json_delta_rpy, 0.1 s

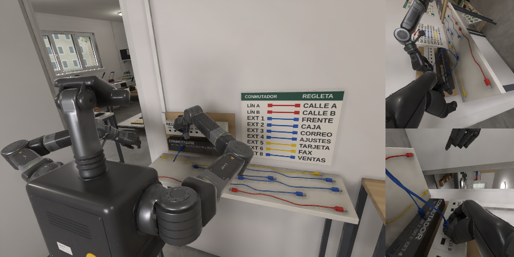R 646 64 1049, 70 8 -71, -6 100 6, 0, tips 18 37 124, 16 60 126, 6 45 63, -10 43 56, -22 42 51. L 455 266 1025, 61 22 -76, -34 94 0, 8, tips 15 -30 124, 15 -64 126, 7 -43 74, -10 -40 66, -22 -40 59. Base. Camera -257 -414 1456, 84 40 -36, 39 -92 -10

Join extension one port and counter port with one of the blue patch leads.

{"right": {"position": {"x": -2.9, "y": 1.2, "z": 0.0}, "thumb": {"thumb_x": 0.4, "thumb_y": -9.1, "thumb_z": 3.0}, "index": {"index_x": -1.3, "index_y": 10.0, "index_z": 3.5}}, "left": {"position": {"x": 0.6, "y": 0.0, "z": -0.3}, "grip": 0.08}}
